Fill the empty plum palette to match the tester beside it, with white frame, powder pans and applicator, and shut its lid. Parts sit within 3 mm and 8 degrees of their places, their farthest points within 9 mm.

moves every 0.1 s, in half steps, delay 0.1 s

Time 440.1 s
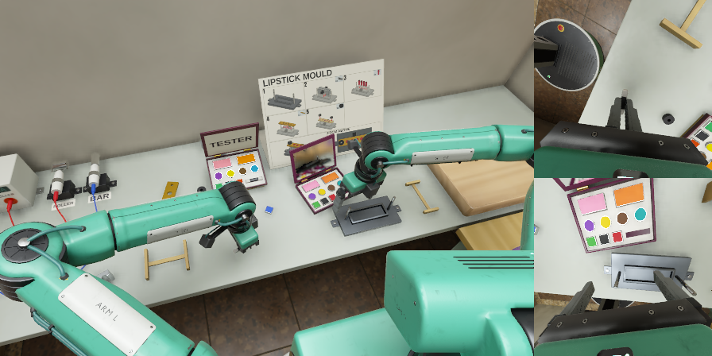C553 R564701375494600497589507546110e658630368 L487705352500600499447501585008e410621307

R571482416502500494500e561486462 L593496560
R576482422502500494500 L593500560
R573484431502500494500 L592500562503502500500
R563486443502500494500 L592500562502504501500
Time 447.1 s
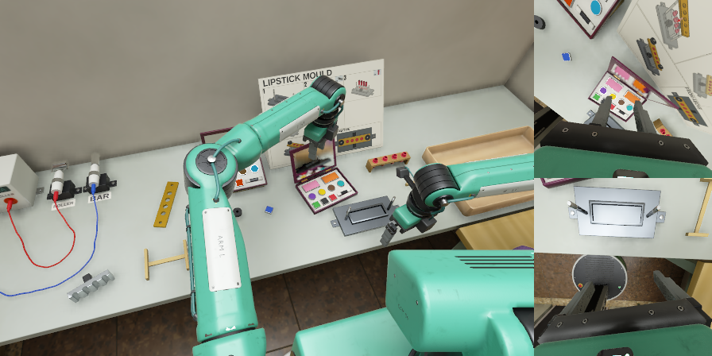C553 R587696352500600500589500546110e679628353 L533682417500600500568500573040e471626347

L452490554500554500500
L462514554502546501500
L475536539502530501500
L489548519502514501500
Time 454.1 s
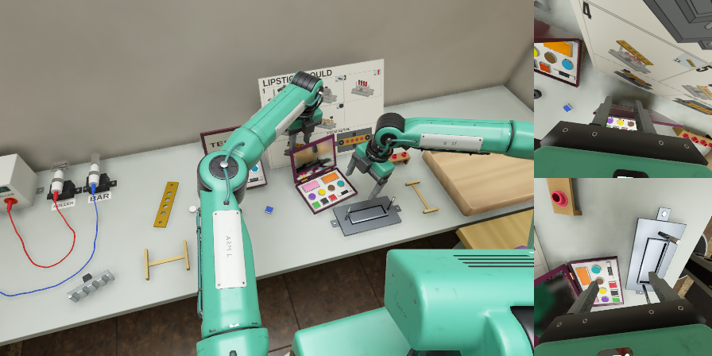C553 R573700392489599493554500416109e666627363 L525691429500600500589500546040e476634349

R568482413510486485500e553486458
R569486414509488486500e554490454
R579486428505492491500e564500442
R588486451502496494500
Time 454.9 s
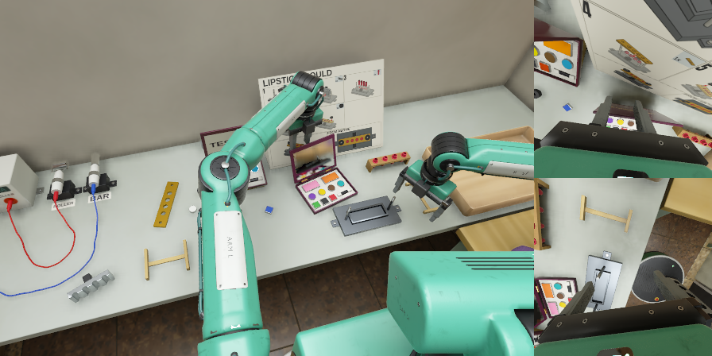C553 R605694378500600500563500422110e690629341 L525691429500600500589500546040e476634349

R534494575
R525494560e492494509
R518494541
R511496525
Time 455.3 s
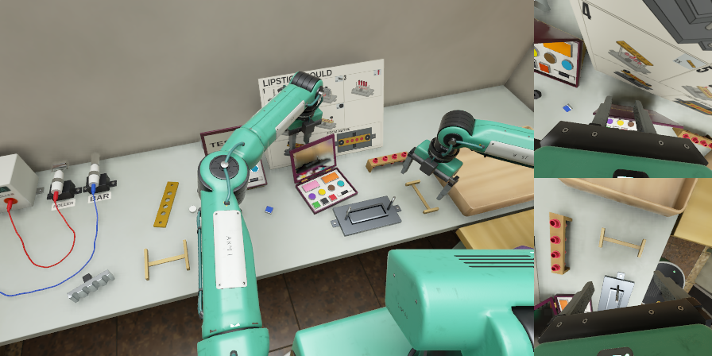C553 R612693393500600500563500422110e689629342 L525691429500600500589500546040e476634349

R505498509
R500498503
hold
hold
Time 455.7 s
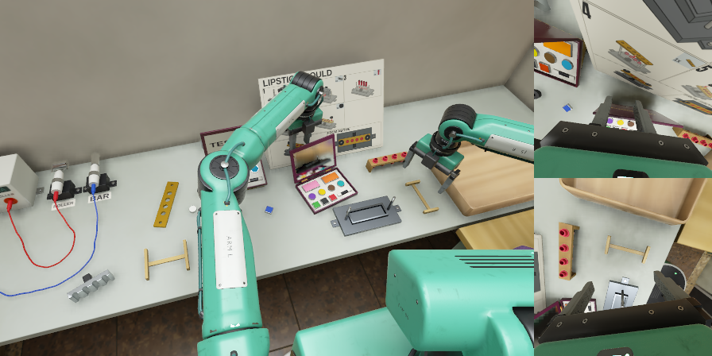C553 R613693396500600500563500422110e689629342 L525691429500600500589500546040e476634349

L504498485
L512498473
L519498459e481488495
L525498445
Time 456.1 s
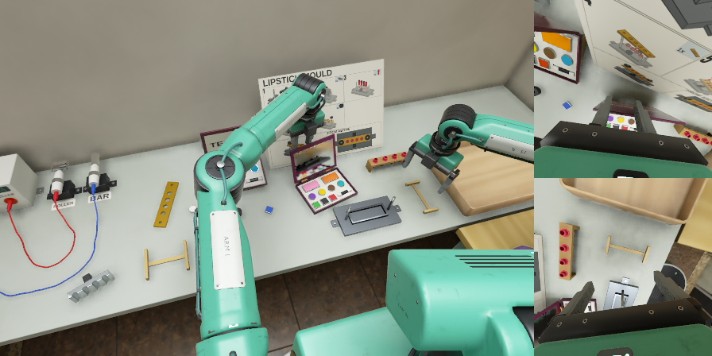C553 R613693396500600500563500422110e689629342 L527691425500600500589500546040e473632349

L531498438
L535500433
L538506436
L540512440
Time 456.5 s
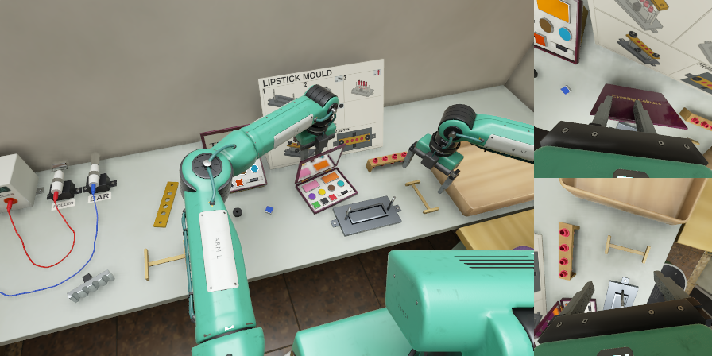C553 R613693396500600500563500422110e689629342 L535691412500600500589500546040e467630347

L543520442
L542528447
L540538453
L538546458
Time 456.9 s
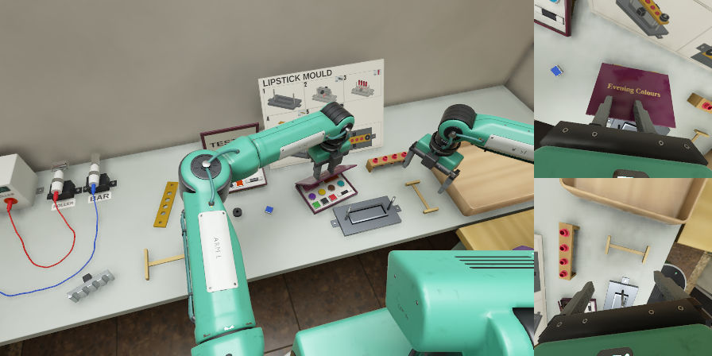C553 R613693396500600500563500422110e689629342 L544698401499600500589500546040e468631347

L535552464
L530554470
L521550478
L516542487
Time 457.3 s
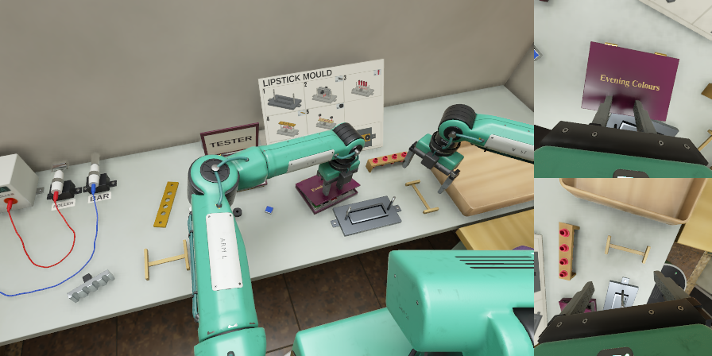C553 R613693396500600500563500422110e689629342 L550709395499600500589501546040e471637349

L508530494
L502520494
L500514497
L500516497
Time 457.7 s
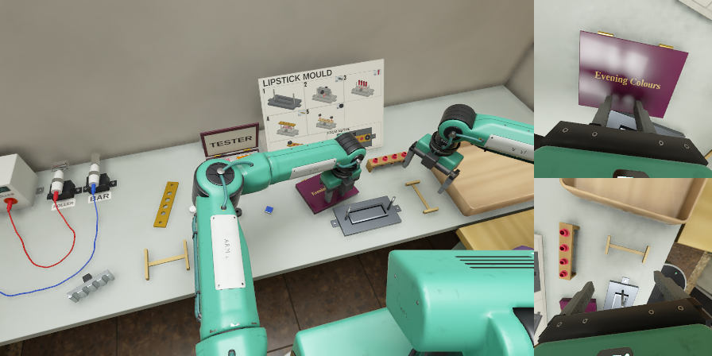C553 R613693396500600500563500422110e689629342 L552714394500600500589500546040e472640349

L500516497
L500522497
hold
hold
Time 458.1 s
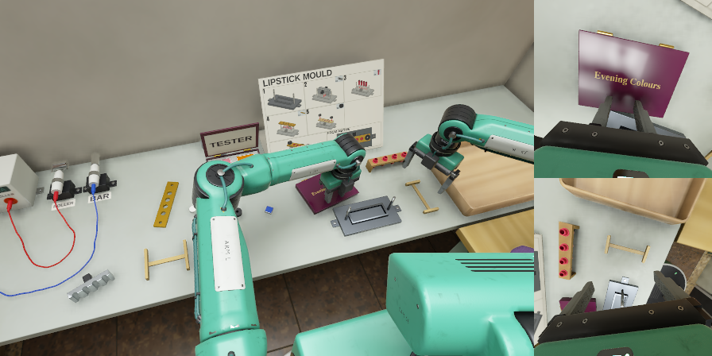C553 R613693395500600500563500422110e689629342 L552714395500600500589500546040e473640349

hold
L500506497
L498486496500500500540
L495452496500500500540
L490416494500500500540e491448495
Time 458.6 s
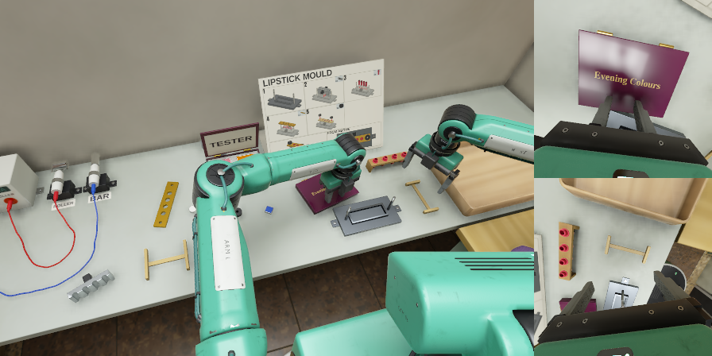C553 R613694396500600500563499422110e689629342 L552713395500600500589500546055e472638349

L478402486500500500540e479440490
L469406481500500500526
L466422482
L469438484
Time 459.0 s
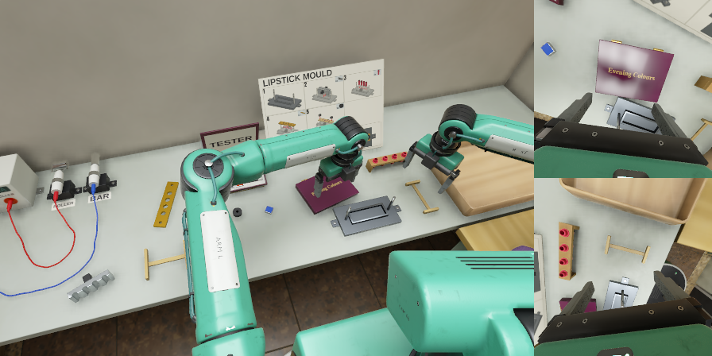C553 R613693395500600500563500422110e689629342 L547694392500600500589500546110e465626346

L478458486
L485472490
L492486494
hold
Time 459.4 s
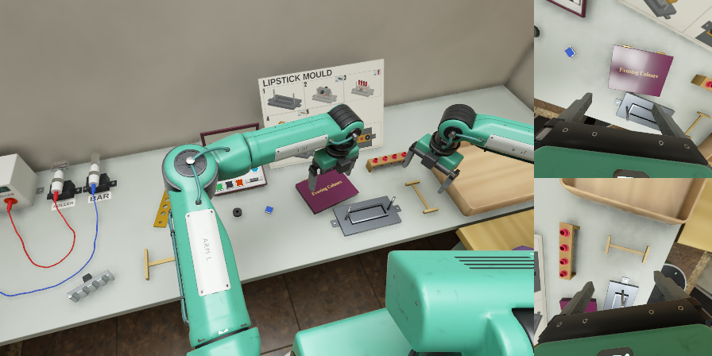C553 R613693396500600500563500422110e689629342 L543686390500600500589500546110e461623344

hold
hold
hold
hold
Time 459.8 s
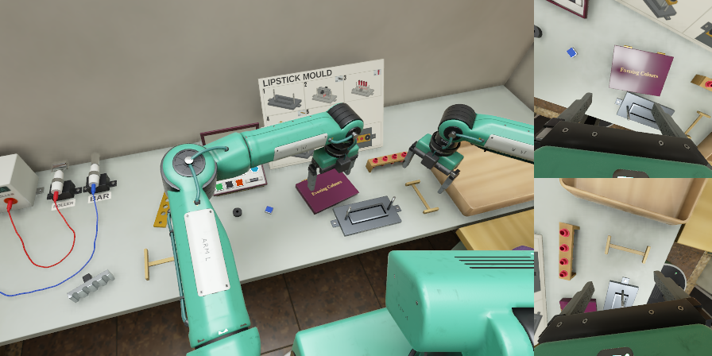C553 R613693396500600500563500422110e689629342 L543686390500600500589500546110e462623344

hold
hold
hold
hold
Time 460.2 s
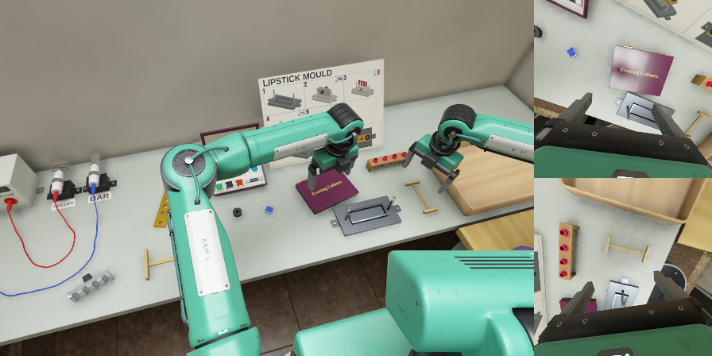C553 R613693396500600500563500422110e689629342 L543686390500600500589500546110e462623344

done
